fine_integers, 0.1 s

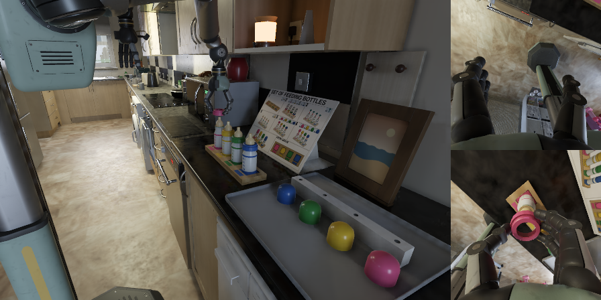R 610 15 1114, 0 0 -100, 69 -73 0, 49, tips 0 -33 144, 23 22 146, 0 33 146, -23 24 146. L 364 320 1299, 0 1 -100, 0 -100 -1, 126, tips 0 76 145, 23 -74 147, 0 -74 147, -23 -74 147. Base. Camera -18 -794 1331, 59 72 -37, 77 -63 0
60971,1492,111359,-29177,-11596,-41,4898,0,-3344,14436,2303,2177,14642,0,3324,14617,-2303,2387,14643,36404,32000,129927,-31356,11,-29,12610,0,7573,14487,2303,-7407,14654,0,-7407,14654,-2303,-7406,14654,0,0,0

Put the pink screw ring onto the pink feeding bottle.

61088,1491,110671,-29178,-11598,-34,3447,0,-755,13621,2303,730,14163,0,1942,14322,-2303,745,14145,36409,31993,129929,-31361,7,-26,12610,0,7576,14485,2303,-7409,14652,0,-7409,14652,-2303,-7409,14652,-2,-3,-3
